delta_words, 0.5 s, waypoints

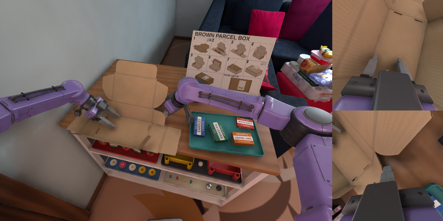R 1 530 454, -38 90 22, 72 14 68, 0. L -248 560 438, 59 81 -6, -11 0 -99, 53. Base. Head -2 48. Camera 1380, 0 74 67, 100 0 0

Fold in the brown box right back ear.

R left 71 up 14 near 37 tipaway 5 tipright 1 L left 2 down 11 near 1 tipleft 1 B500500500 E499500
